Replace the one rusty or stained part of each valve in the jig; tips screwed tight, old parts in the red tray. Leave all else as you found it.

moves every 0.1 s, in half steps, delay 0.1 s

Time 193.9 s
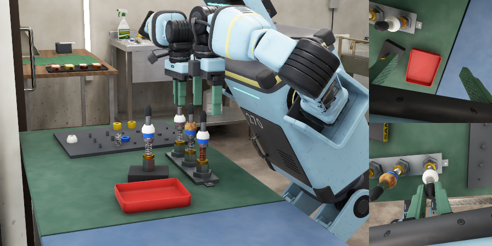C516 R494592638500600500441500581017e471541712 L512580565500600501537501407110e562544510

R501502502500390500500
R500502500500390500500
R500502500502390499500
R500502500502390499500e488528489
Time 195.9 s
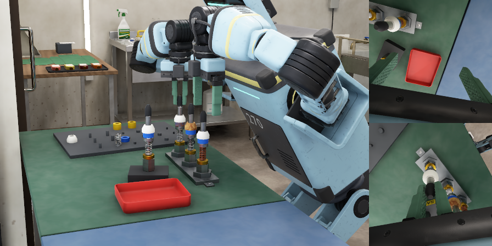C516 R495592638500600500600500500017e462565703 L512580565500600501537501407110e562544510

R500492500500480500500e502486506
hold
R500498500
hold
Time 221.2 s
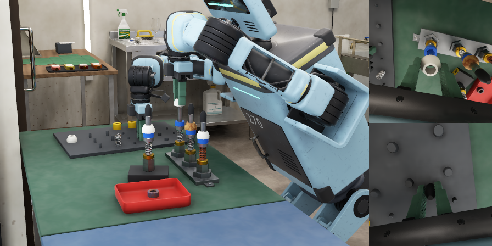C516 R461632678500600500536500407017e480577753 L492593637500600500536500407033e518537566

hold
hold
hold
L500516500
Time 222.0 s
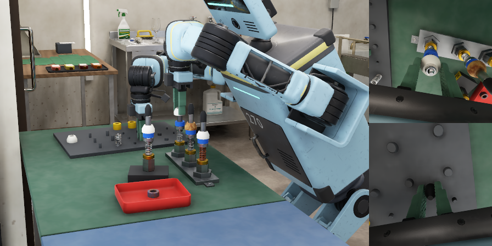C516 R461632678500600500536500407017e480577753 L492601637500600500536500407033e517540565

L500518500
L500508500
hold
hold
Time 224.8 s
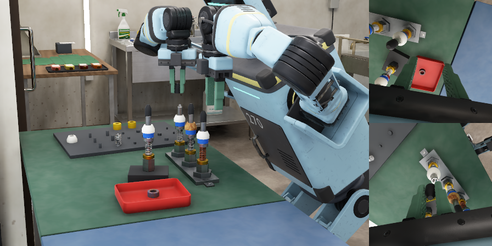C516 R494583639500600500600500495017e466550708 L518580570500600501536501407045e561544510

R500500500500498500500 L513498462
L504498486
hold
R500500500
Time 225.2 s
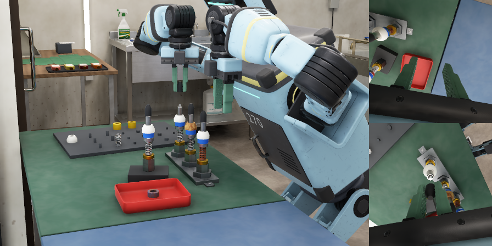C516 R495582638500600500600500500017e466549706 L522579561500600501536500407045e569548506

L500500500
R500510500500490500500
R498528501500472500500
R498540501500466500500
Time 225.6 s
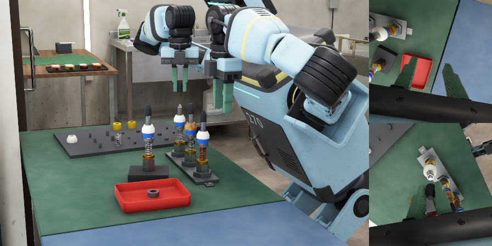C516 R495583638500600500600500503017e466550706 L522579561500600500536500407045e569548506

R498540501500478500500
R501534502500490500500
R501526502
R500516500
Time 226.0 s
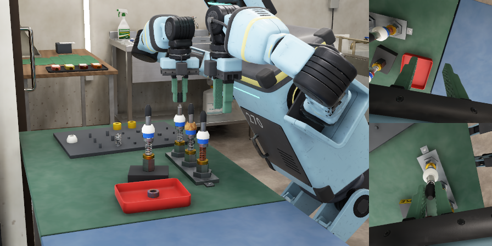C516 R494591638500600500598500520017e464557706 L522579561500600500536500407045e569548506

hold
hold
R500500500500546500500e505484509
R500500500500592500500
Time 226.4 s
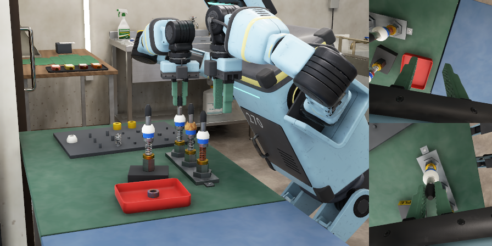C516 R494593638500600500598500520017e463558706 L522579561500600500536500407045e569548506

R500500500500608500500e510470515
R500500500500608500500
R500500500500610500500e513468513
R500500500500610500500
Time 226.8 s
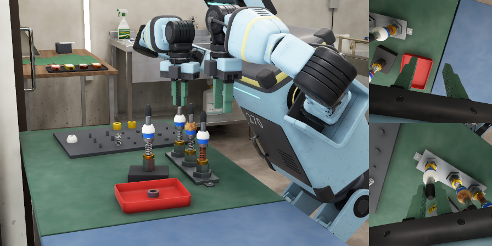C516 R494593638500600500586500449017e466552709 L522579561500600500536500407045e569548506

R498500501500610500500e514468512
R498500501500610500500
R498500501501610502500
R500500500501610502500e518466506
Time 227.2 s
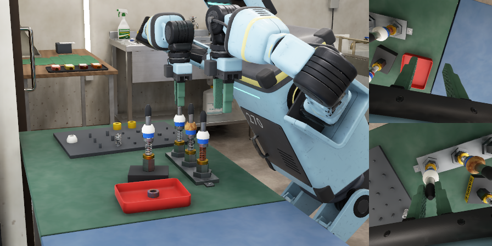C516 R494593638501600500520500402017e468545711 L522579561500600500536500407045e569548506

R500500500501610502500
R498500501501610502500e519464505
R498500501501608502500
R498500501501608502500e522464503
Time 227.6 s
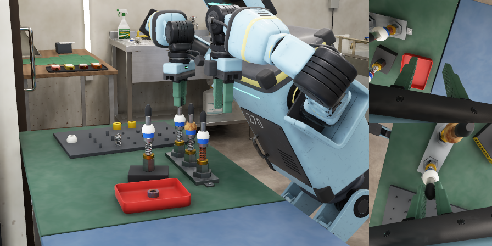C516 R495593638500600500442500419017e472538713 L522579561500600500536500407045e569548506

R498500501503610500500
R498500501503610500500e524464501
R500500500501608502500e518474501
R500500500501604502500e510486500
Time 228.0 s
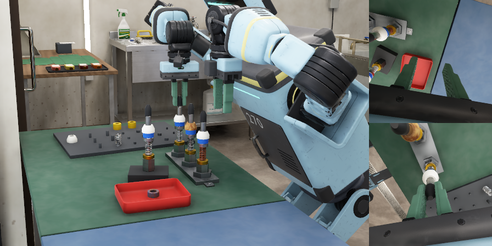C516 R494593638500600500401500488017e477531713 L522579561500600500536500407045e569548506

R498500501502604499500e500498500
R498500501502606499500e502496499
R500500500501604502500e499500498
R501500502501604502500e502498499
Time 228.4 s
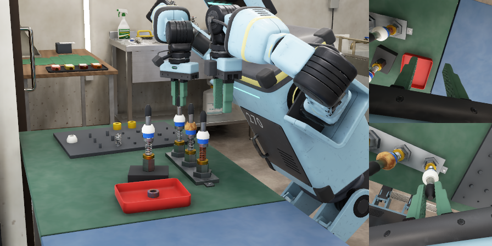C516 R494593638501600500421501562017e478529714 L522579561500600500536500407045e569548506

R500500500502604499500e502498499
R498500501502604499500e502500499
R500500500503604500500e500498500
R501500502503604500500e499500498
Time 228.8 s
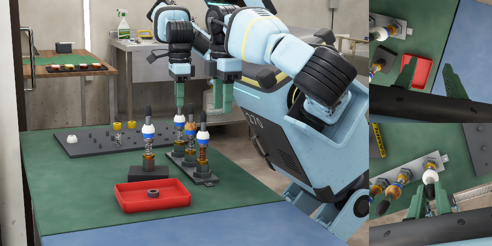C516 R494593638500600500488500599017e478529714 L522579561500600500536500407045e569548506

R500500500502606499500
R498498501500608500500
R500498500500584500500 L500500500
R500498500500540500500
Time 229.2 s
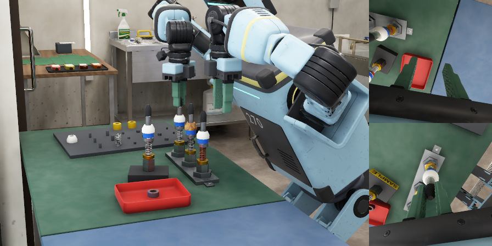C516 R494593638500600500563500578017e480527714 L522579561500600500536500407045e569548506

hold
R500498500500502500500
hold
hold
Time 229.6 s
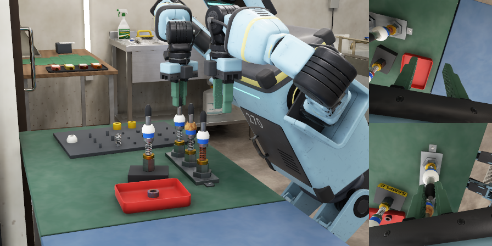C516 R494593638500600500576500565017e481525714 L522579561500600500536500407045e569548506

R500500500500452500511e478528497
R500500500500406500500
R498500501500390500500
R500500500500390500500
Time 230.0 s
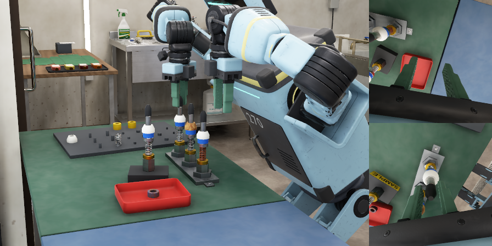C516 R494593638500600500549500587028e477530714 L522579561500600500536500407045e569548506

R502500499500390500500
R500500500500390500500e482530494
R500502500500388500500
R500502500498388501500
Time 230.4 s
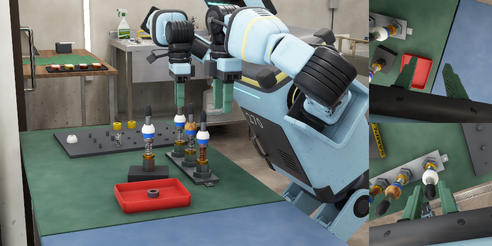C516 R494593638500600500469500595028e472538712 L522579561500600500536500407045e569548506

R500500500500390500500e483528495
R501500502500390500500
R500500500500388500500
R500502500500388500500e485532491
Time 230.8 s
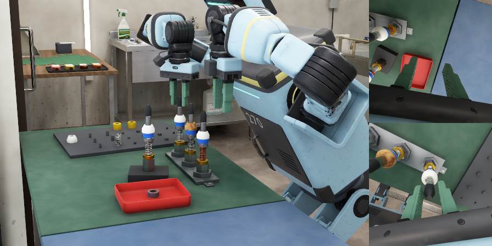C516 R494593638500600500409500541028e469545711 L522579561500600500536500407045e569548506

R500502500500390500500
R501500502500390500500
R500500500499390498500e490530490
R500502500499388498500
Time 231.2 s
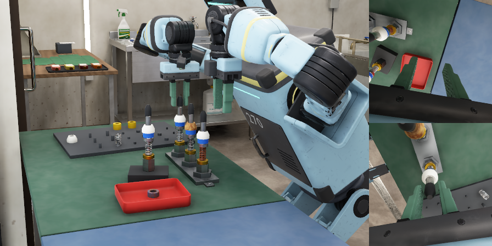C516 R494593638500600500409500459028e465552709 L522579561500600500536500407045e569548506

R500502500500388500500
R500500500500388500500e492528486
R500500500500390500500
R502500499500390500500
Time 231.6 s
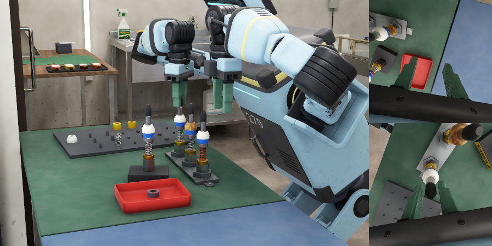C516 R494593638500600500470500405028e463559706 L522579561500600500536500407045e569548506

R502500499500388500500e495524484
R500500500500390500500
R500500500500392500500
R500502500500392500500e497520487
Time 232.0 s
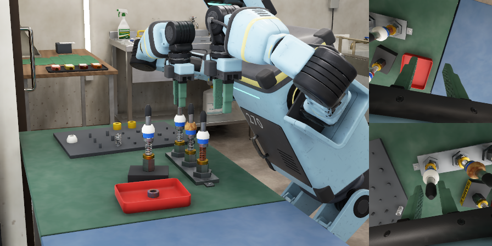C516 R494593638500600500550500414028e462565703 L522579561500600500536500407045e569548506

R500502500502392499500e498500501
R500500500500394500500e501492504
R500498500500394500500
R500500500500396500473e497518492
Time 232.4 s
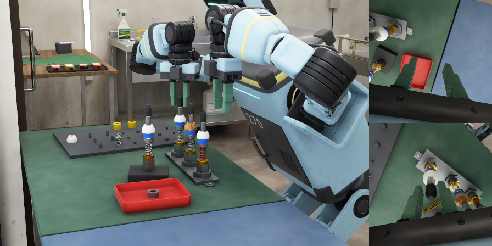C516 R494593638500600500597500476028e462567702 L522579561500600500536500407045e569548506

R500500500500464500500e499496506
R500500500500552500500e505472516
R500500500500600500500
R498500501500612500500
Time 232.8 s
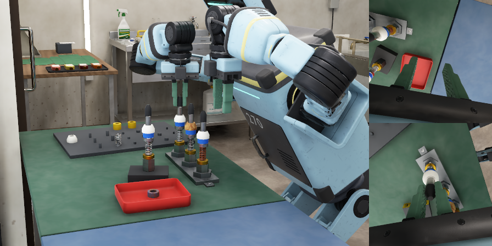C516 R494593638500600500600500500017e462566703 L522579561500600500536500407045e569548506

R498500501500612500500e508468514
R500500500501612502500
R498500501501612502500e508468514
R498500501500612500500
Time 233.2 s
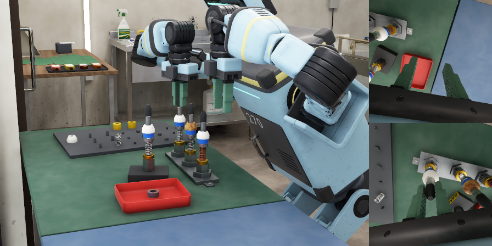C516 R494593638500600500567500425017e463559706 L522579561500600500536500407045e569548506

R498500501500610500500e511466514
R498500501503610500500
R498500501503612500500
R498500501501612502500e513466510
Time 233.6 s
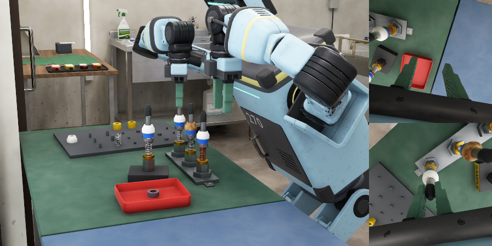C516 R494593638500600500490500401017e465553709 L522579561500600500536500407045e569548506

R500500503501612502500
R501500502503612500500
R500500500503610500500e515466506
R498500501503610500500
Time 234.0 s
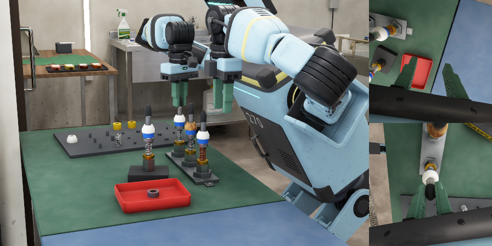C516 R494593638500600500419500442017e468546711 L522579561500600500536500407045e569548506

R500498503500612500500
R500498500500612500500e519464508
R500498500502612499500
R500498500503610500500
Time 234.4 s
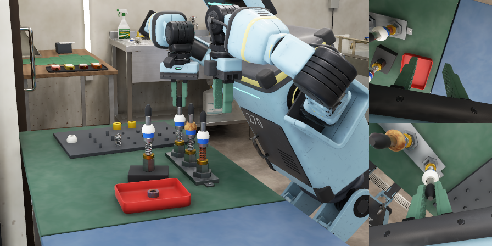C516 R494593638500600500402500521017e471539713 L522579561500600500536500407045e569548506

R500498500501610502500e524464504
R500498500500612500500
R500498500500612500500e527462502
R500498500500610500500
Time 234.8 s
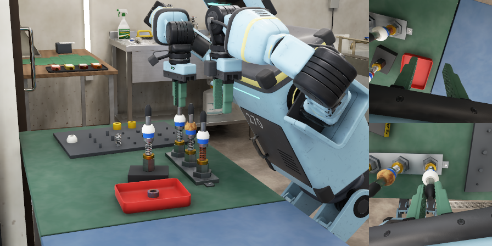C516 R494594638500600500450500587017e476532713 L522579561500600500536500407045e569548506

R500498500500606500500
R500498500502604499500e504494499
R500498500502604499500
R498498501500608500500
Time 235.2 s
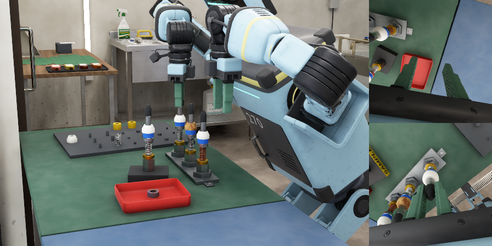C516 R495594638500600500529500596017e480527714 L522579561500600500536500407045e569548506

R500498500501582502500
R500498500501538502500
hold
hold
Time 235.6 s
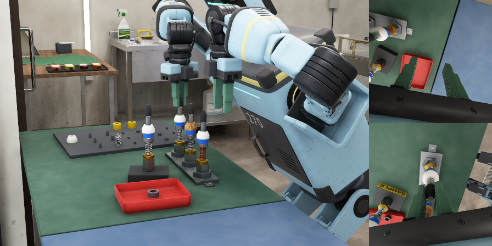C516 R495594638500600500576500565017e483523713 L522579561500600500536500407045e569548506

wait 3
R500496500
hold
hold
R500496500500452500510e464544500
R500496500500406500500
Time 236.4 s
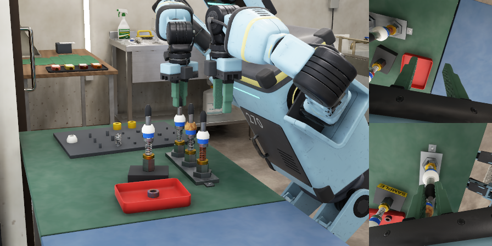C516 R494594638500600500576500565017e483523713 L522579561500600500536500407045e569548506

R497502502500392500500
R498502501500390500500
R503500500500388500500
R502500499498388501500
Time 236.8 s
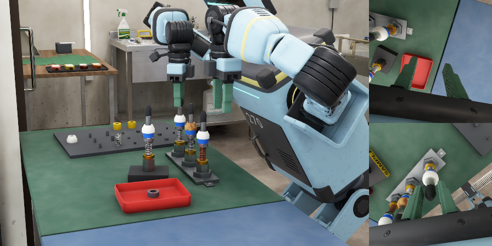C516 R494593638500600500510500599027e474534713 L522579561500600500536500407045e569548506

R500502500500390500500
R500502500500390500500e484530492
R500500500500388500500
R500500500500388500500
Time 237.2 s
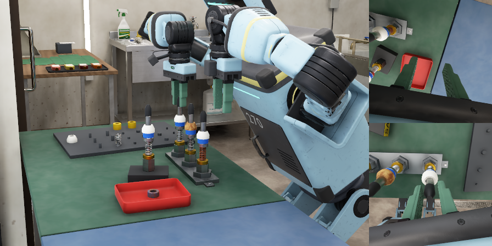C516 R494593638500600500433500574027e470542712 L522579561500600500536500407045e569548506

R500500500500390500500e485530491
R500500500499390498500
R500500500499388498500e489526493
R500502500500388500500
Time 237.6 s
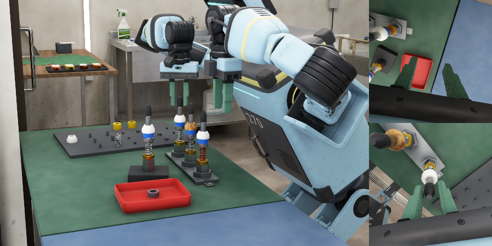C516 R494593638500600500400500500027e467549710 L522579561500600500536500407045e569548506

R502502499500388500500
R500502500500388500500
R500500500500390500500e490530490
R500500500500390500500
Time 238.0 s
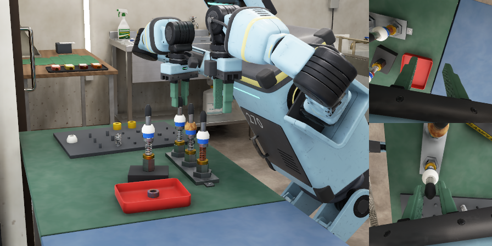C516 R494593638500600500434500425027e464556707 L522579561500600500536500407045e569548506

R500500500500388500500e493526488
R500500500499388498500
R501500502500388497500
R500502500500390500500e495528484
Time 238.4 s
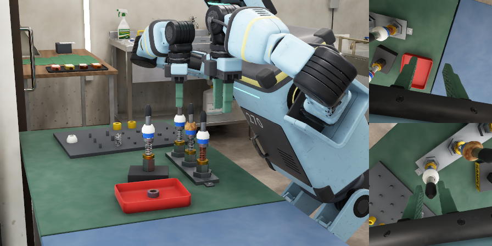C516 R494593638500600500511500401027e462562705 L522579561500600500536500407045e569548506

R502500499500392500500
R502500499500392500500e498506497
R500500500500392500500e500500497
R498500501500390500500
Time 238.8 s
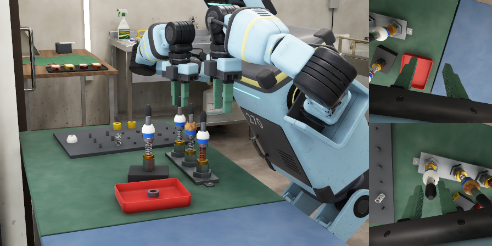C516 R494593638500600500580500440027e461567702 L522579561500600500536500407045e569548506

R500500500500390500500e496526488
R500500500500400500473e498516491
R500500500500472500500e501492504
R500502500500558500500
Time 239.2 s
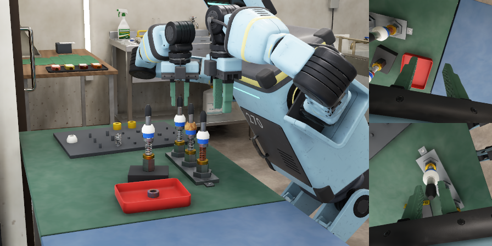C516 R494593638500600500599500516026e461570700 L522579561500600500536500407045e569548506

R500500500500602500500e504468518
R500500500500610500500
R498500501500612500500
R498500501501612502500e507468515
